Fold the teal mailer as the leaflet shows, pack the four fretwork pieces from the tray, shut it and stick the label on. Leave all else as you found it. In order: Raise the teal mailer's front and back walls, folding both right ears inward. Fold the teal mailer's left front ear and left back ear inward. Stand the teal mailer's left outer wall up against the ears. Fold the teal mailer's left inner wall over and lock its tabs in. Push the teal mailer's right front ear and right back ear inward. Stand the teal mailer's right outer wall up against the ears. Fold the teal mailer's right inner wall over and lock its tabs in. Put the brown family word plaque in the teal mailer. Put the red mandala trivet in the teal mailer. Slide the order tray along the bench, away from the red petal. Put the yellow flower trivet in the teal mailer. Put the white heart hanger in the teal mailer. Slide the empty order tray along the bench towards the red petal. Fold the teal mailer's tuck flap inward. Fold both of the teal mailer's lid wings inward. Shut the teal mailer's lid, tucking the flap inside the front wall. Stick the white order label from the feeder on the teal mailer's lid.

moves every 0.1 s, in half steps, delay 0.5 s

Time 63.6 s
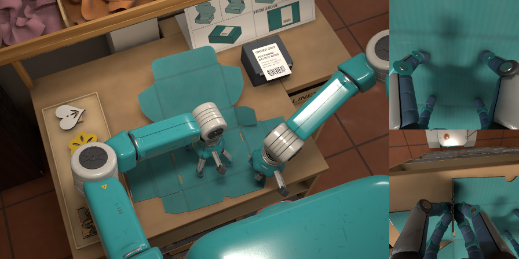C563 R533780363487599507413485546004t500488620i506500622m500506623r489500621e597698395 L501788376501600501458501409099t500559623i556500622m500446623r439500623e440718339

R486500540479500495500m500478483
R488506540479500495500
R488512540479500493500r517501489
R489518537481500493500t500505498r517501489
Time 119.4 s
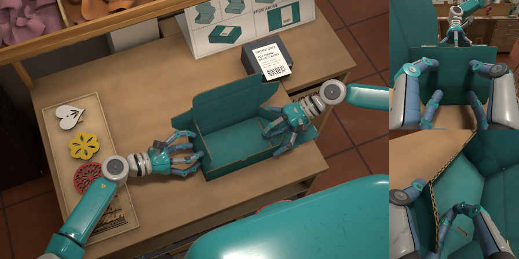C563 R540783391420552469464500593126t500439622i506500622m500584617r497500622e646735379 L491771374591522535540431439063t500538623i540500623m500462623r461500623e413748290

L514504503488502528500m500498500
L513504505486502533500
L513504505486500535500m500501500
L513504505485500537500i496500500
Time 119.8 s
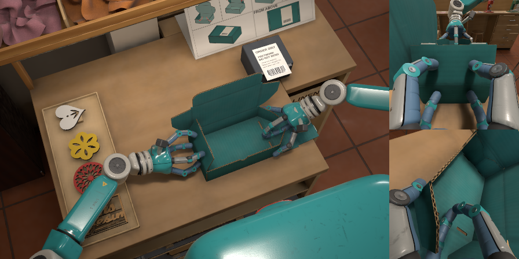C563 R540783391420552470464500593126t500439622i506500622m500585617r497500622e646735379 L491771374591524535541432440066t500538623i540500623m500458624r461500623e413748290

L513502506485500537500m500503500e501416564
L513502506485500537500m500503500
L511502504485500537500m500504500r501500501
L511502504489498538500
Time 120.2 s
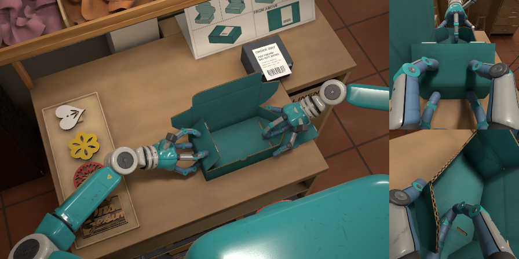C563 R540783391420552470464500593126t500439622i506500622m500585617r497500622e646735379 L493772375583547531556438445068t500538623i540500623m500457624r461500623e409734299

L509504503495498539500m500504499
L510504501499498540500r502500500
L508506503499496540500i501500501
L507504505500496538500i502500500m500503500
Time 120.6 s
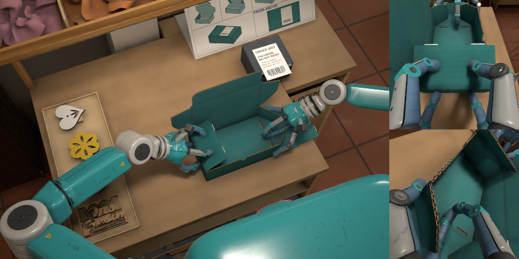C563 R540783391420552470464500593126t500439622i506500622m500585617r497500622e646735379 L495773376567570525571450451066t500538623i537500623m500459623r460500623e410717311

L507504505500498536500t500501500
L503502503500498523500r502500499
Li501500500
L499500502
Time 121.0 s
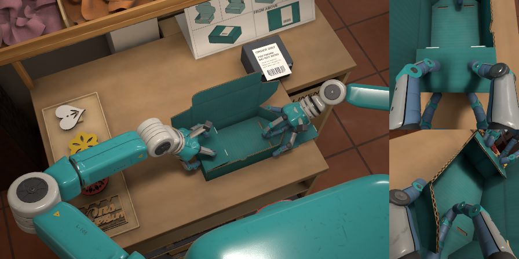C563 R540783391420552469464500593126t500439622i506500622m500585617r497500622e646735379 L496775376544587524584471454064t500538623i537500623m500461623r461500624e416708322

Rm500477510 L499500502501500503500
L499500502502500505500r502500500
L500506506505496521500
L501512511510492537500t500500501
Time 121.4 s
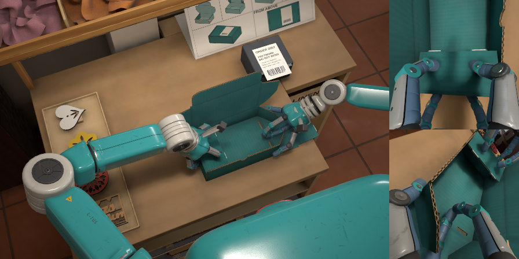C563 R540783391420552469464500593126t500439622i506500622m500585617r497500622e645735379 L497775376529593524588484455065t500539623i538500623m500461623r461500623e422705328

L499514515514490545500t500499501
L497512514515490543500
L495510515520492534500t500497500
L492508516523494525500
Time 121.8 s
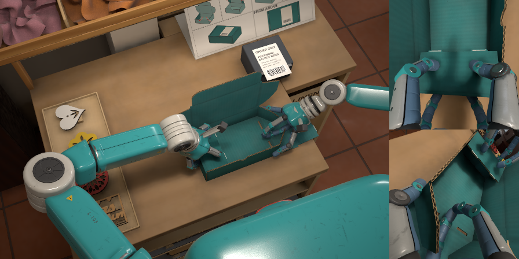C563 R539783391420552470464500593126t500439622i506500622m500585617r497500622e645735379 L496776377523594525589490456065t500540623i538500623m500462623r461500623e424704329

L489508513525496519500
L492506512523496519500t500497499
L494504506513498511500m500500499
L497500501505500504500m500499500r499500500
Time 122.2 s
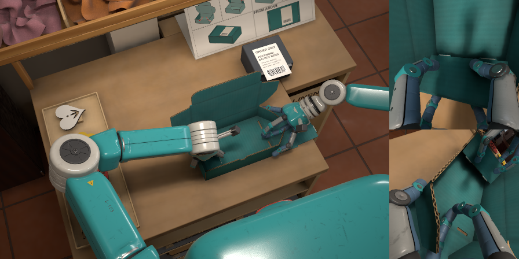C563 R539783391420552470465500593126t500439622i506500622m500586616r497500622e645735379 L496779380493593536590521462064t500540624i538500623m500462623r461500623e435703338

Lm500498500
hold
Lt500495500i496500500m500504500r504500500
L498498499501500503500i495500500r505500500
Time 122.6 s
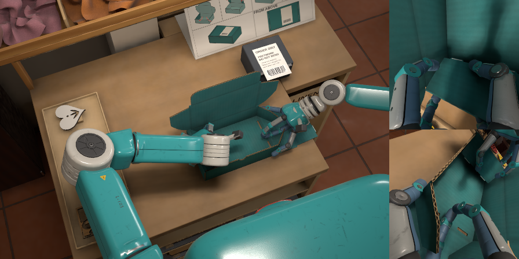C563 R539783391420552470464500593126t500440622i506500622m500586616r497500622e645735379 L494780383482585549588536469062t500539623i538500623m500463623r462500623e439705341

L496498501503500503500t500495500i495500500m500505500
Rm500475511 L495498502506500502500t500499500i495500500m500500501r499500500
L496498501506500502500i495500500m500499500r499500500
L496498501i495500500
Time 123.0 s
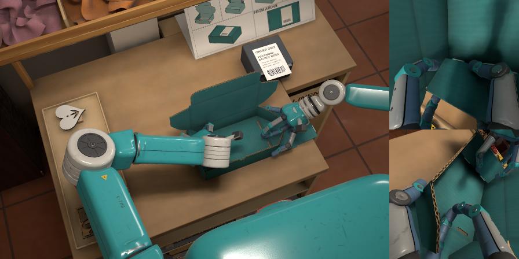C563 R539783391420552470464500593126t500440622i506500622m500586616r497500622e645735379 L494781382482585549588537469061t500537623i537500623m500463623r463500623e439705341

L496500501504500501500t500499500i495500500
L496500501506500502500i495500500
L496498501506500502500i495500500
L496498501503500503500i495500500
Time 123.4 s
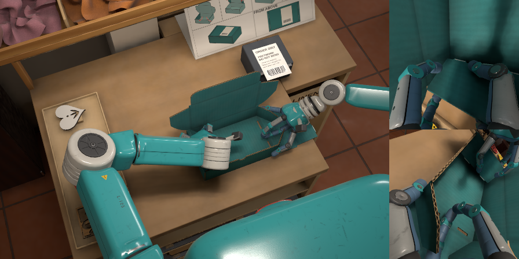C563 R539783391420552470464500593126t500440622i506500622m500586616r497500622e645735379 L493781383481583552587539470060t500538624i532500623m500465623r464500623e439705341

L496500501503500503500i495500500
L496500501506500502500i495500500
L496500501506500502500i495500500
L495498502506500502500i495500500
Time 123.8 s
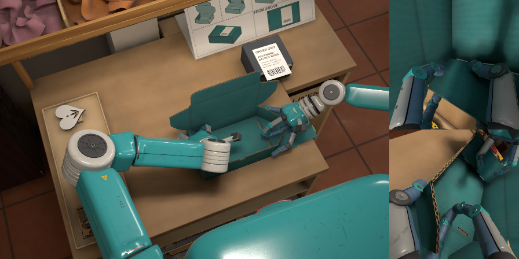C563 R539783391420552470464500593126t500440622i506500622m500586616r497500622e645735379 L492781383480581554587540471061t500539624i526500623m500464623r464500623e439705340

Rt500516501m500474511 L496498501i495500500
L496498501503500503500t500493499i493500497m500507499r508500499
L496498501505500504500t500483495i480500489m500522493r522500493
L496498501t500476491i470500479m500532486r532500486
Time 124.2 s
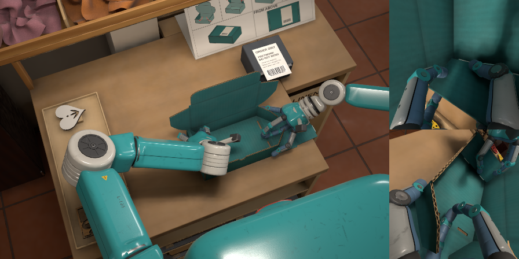C563 R539783391420552470464500593126t500440622i506500622m500586616r497500622e645735379 L491781384479579557586543473061t500539624i520500623m500464623r464500623e439706340

Lt500479491i472500479m500528486r528500486
Lt500484493i473500481m500526487r525500487
Lt500493498i476500484m500523489r522500489
Lt500498501i475500483m500523488r522500488
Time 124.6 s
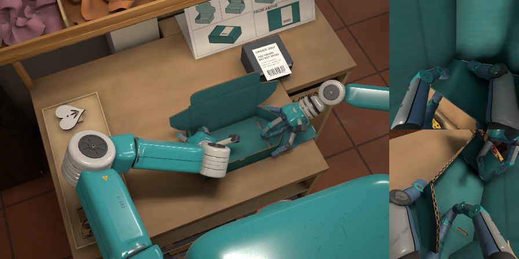C563 R539783391420552469464500593126t500440622i506500622m500586616r497500622e645735379 L491781384478577560585545474046t500531622i515500622m500472621r472500622e439706340

Li475500481r522500487
R500498500500500500500 L500498500500500500500m500523486
Lt500499499
hold
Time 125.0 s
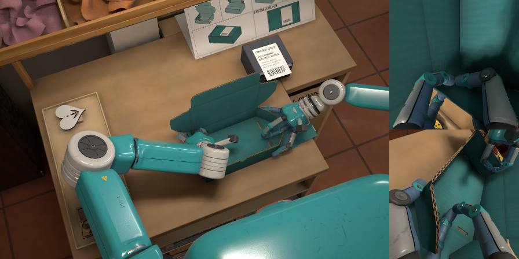C563 R539783391421552469463500593126t500439622i506500622m500585617r497500622e645735379 L490781384477577560585546474015t500509614i507500619m500481619r482500619e439706340

hold
hold
L500500500500498500500
L501500498501496498500
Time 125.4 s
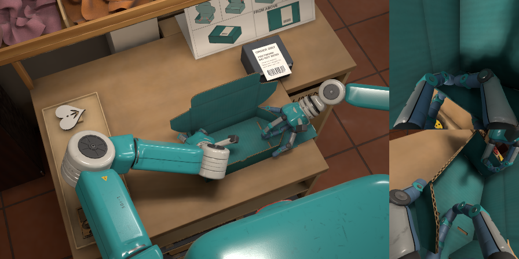C563 R539783391421552469463500593126t500439622i506500622m500585617r497500622e645735379 L490781384477577560585546474015t500509615i507500619m500481620r482500620e438706340

hold
hold
R501498498t500497500m500497501
Rm500506496
Rt500490497
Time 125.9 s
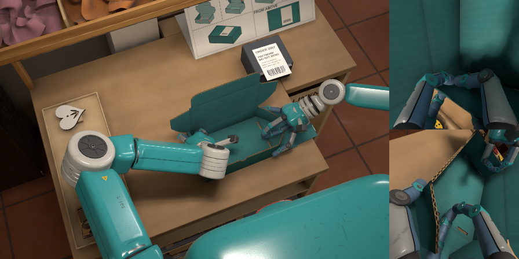C563 R539783391421552469463500593126t500439622i506500622m500585617r497500622e645735379 L490781384477577560585546474015t500509615i507500619m500481620r482500620e439706340

Rt500490497m500506496
Rt500490497m500505496
Rt500493498m500503498r514500492
Rm500500499 L501500498500500500500
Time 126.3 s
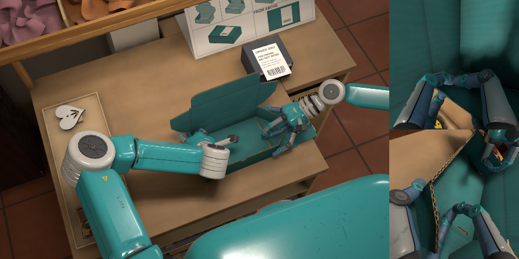C563 R539784391421552469463500593126t500436622i506500622m500587615r497500622e645735379 L490781384477577560585545475015t500509615i507500620m500481620r482500620e439706340

Rt500497499m500498501
Rm500499501r514500491
Rt500498500m500500501
hold
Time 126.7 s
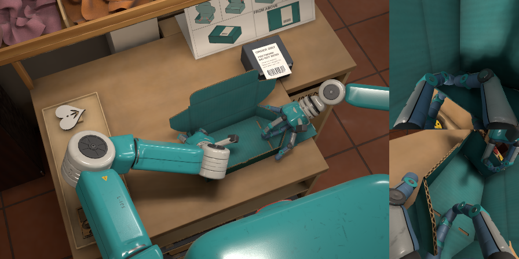C563 R539784391421552469463500593126t500425619i506500622m500594610r497500622e645735379 L490781384477577560586545475015t500509615i507500620m500481620r482500620e439706340

Rt500498500m500500499
Rt500497499m500502498
Rt500497499
Rt500496498
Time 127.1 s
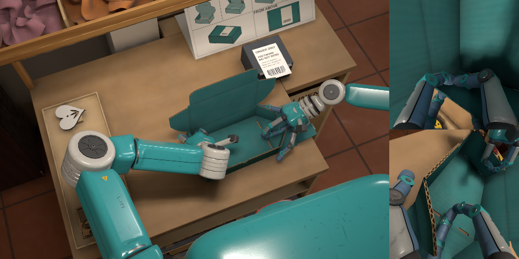C563 R539784391421552469463500593126t500421618i506500622m500593611r497500622e645735379 L490781384477576560586545475015t500509615i507500620m500481620r482500620e439706340

R499496496
Rt500497498
hold
Rm500502498
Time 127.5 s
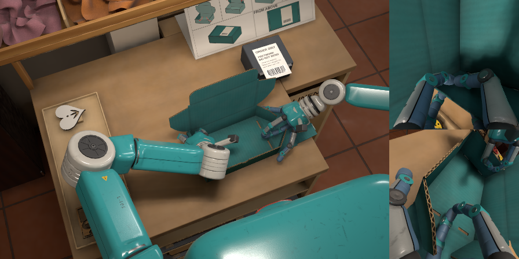C563 R539783391421552469463500593126t500418617i506500622m500593611r497500622e645735379 L490781384477576560586545475015t500509615i507500620m500481620r482500620e439706340

Rt500499500
L500504500t500503502i479500485m500519490r518500490
Rt500499500 L500510500t500505503i482500488m500515492r515500493
Rt500498499 L500514500t500506503i484500490m500513494r512500494
Rt500497499 L499520502t500505502i486500491m500511495r510500495
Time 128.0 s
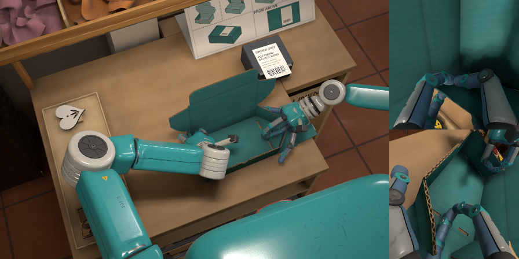C563 R539783391420552469464500593126t500414615i506500622m500594611r497500622e645735379 L490781384477576560586545475015t500509615i507500620m500481620r482500620e439706340

R500498500 L499524502t500504502i487500492m500510496r509500496
Rt500497498m500502498 L499526502i487500493m500508497r507500498
Rt500494496 L501528503t500502501i487500493m500507498r506500499
L501526503i488500493m500506497r505500498
Rt500495496 L502522501m500506498r505500498
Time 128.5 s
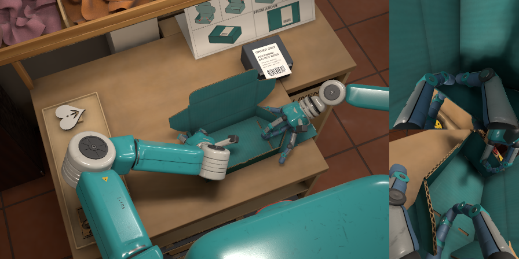C563 R539783391420552469464500593126t500412614i506500622m500594611r497500622e645735379 L490781384477576561585546475020t500515617i507500620m500481620r482500619e439707340

Rt500498498m500502498 L502526501t500501500
L502528501i488500494m500505498r504500499
Rm500502498 Li489500494
hold
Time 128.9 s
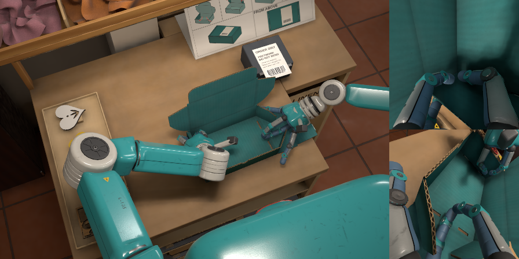C563 R539783391421552469464500593126t500406611i506500622m500594611r497500622e645735379 L490784385476576560585546475022t500518619i508500620m500482619r483500619e439709340

Rm500502498
hold
Rm500502498
hold
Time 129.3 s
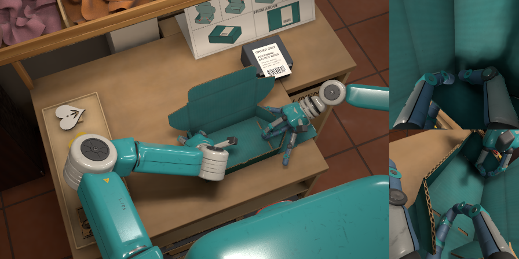C563 R539783391421552469464500593126t500404608i506500622m500594610r497500622e645735379 L490785385477577559586545474023t500519619i508500620m500482619r483500619e439709340

Rm500502498
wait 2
L501524503
L501528503
L502530501
L502532501
L501534503
Rm500502498 L501536503
L499500502500500500500
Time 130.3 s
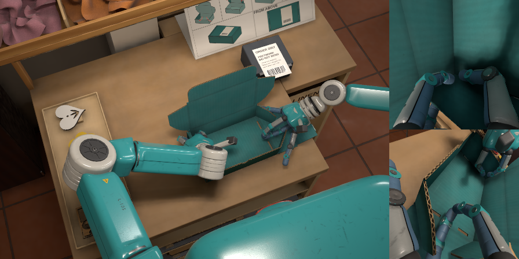C563 R539783390420552469464500593126t500404608i506500622m500595609r497500622e645735379 L490785385478578559586544474023t500519619i508500620m500482619r483500619e438709340

hold
hold
hold
L503500499
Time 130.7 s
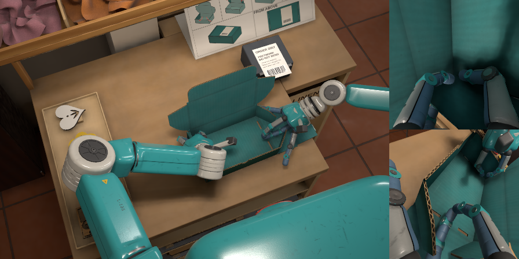C563 R539783390420552469464500593126t500404608i506500622m500595609r497500622e645735379 L490786385479579558586543472023t500519619i508500620m500482619r483500619e438710340

hold
Rm500502498
hold
hold
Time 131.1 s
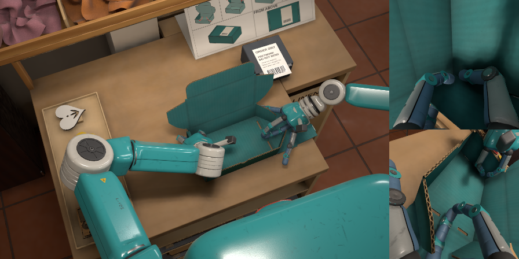C563 R539783391421552469463500593126t500404608i506500622m500596609r497500622e645734379 L489786385480579558586542471023t500519619i508500620m500482619r483500619e437709339

hold
hold
hold
hold
Rm500502498
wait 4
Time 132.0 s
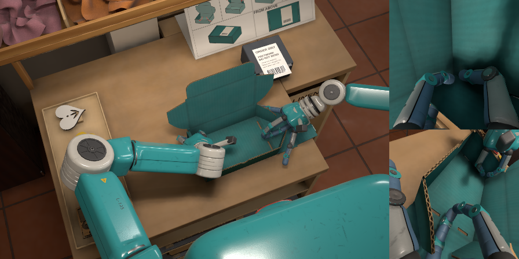C563 R539783391421552469463500593126t500404608i506500622m500596609r497500622e645734379 L489786385480579558586542471023t500519619i508500620m500482619r483500619e438709339

hold
Rm500502498
hold
hold
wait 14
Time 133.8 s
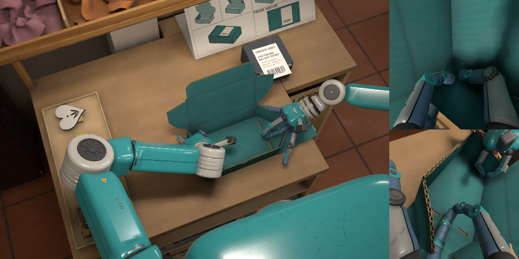C563 R539783391421552469463500593126t500404608i506500622m500597608r497500622e645735379 L489786385480579558586542471023t500519619i508500620m500482619r483500619e438709339

hold
hold
hold
hold
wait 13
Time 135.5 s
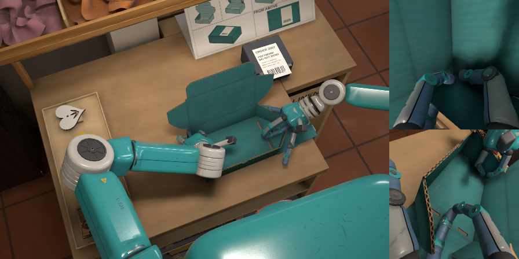C563 R539783391421552469463500593126t500404608i506500622m500597608r497500622e645735379 L489786385480579558586542471023t500519619i508500620m500482619r483500619e438709339

hold
hold
hold
hold
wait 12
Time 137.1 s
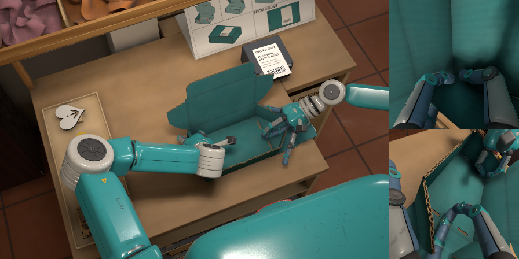C563 R539783391421552469463500593126t500404608i506500622m500597608r497500622e645735379 L489786385480579558586542472023t500519619i508500620m500482619r483500619e438709339

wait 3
R497496501t500512509i499500501m500489508r500500501
R493494502t500529515m500471515r499500500
R491492501i497500501m500477514
R489494496t500518506m500483509
R489494494t500513503i496500498m500483508r504500498
Rt500515503i491500494m500476510r511500494
Rt500517503i486500490m500470511r517500490
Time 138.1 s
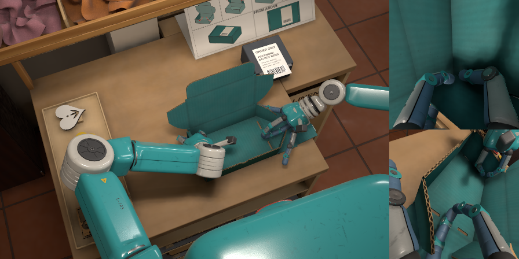C563 R539783391420552469464500593126t500410614i507500623m500593612r496500624e645734379 L489786385480579558586542472023t500519619i508500620m500482619r483500619e438709339

Rt500516503i485500490r517500490
hold
hold
hold
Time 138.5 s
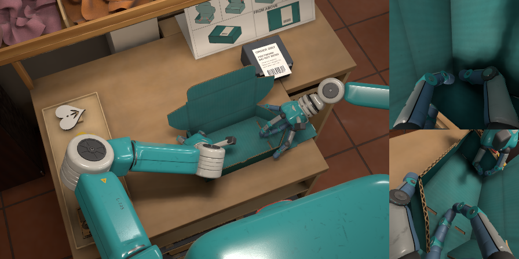C563 R538782392420552470464500593126t500429622i506500624m500585617r495500623e644734379 L489786385480579558586542472023t500519619i508500620m500482619r483500619e437709339

hold
R494498494
hold
R494496494
hold
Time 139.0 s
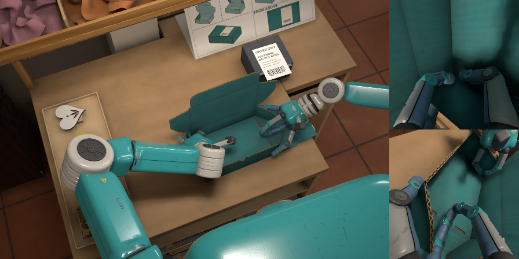C563 R538782392420552470464500593126t500434622i505500623m500581619r497500623e644734379 L489786385480579558586542472023t500519619i508500620m500482619r483500619e437709339

hold
hold
hold
hold
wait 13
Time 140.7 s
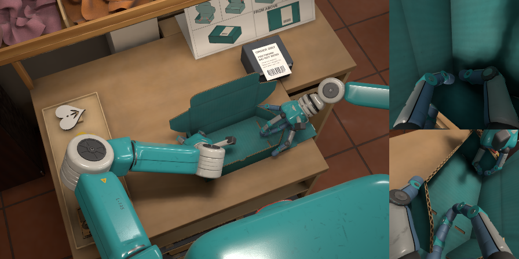C563 R538782392420552470464500593126t500434622i505500623m500581619r497500623e644734379 L489786385480579558586542472024t500519619i508500620m500482619r483500619e437709339

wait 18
Rm500475509
hold
hold
hold
hold
L504502501
R499496496 L504510501
R503496497 L504516501
R503498499 L504518501
R503498499
hold
hold
hold
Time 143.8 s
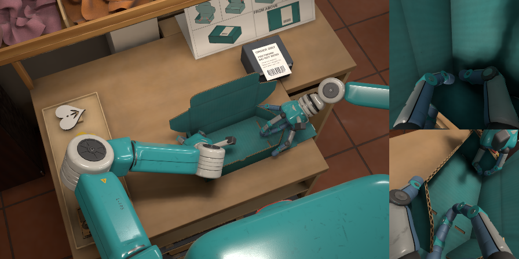C563 R539782392420552470464500593126t500434622i505500623m500581619r497500623e645734379 L489786385480579558586542472024t500519619i508500620m500482619r483500619e437709339

hold
L502516501
L502520501
L502528501
L502532501
L502532501
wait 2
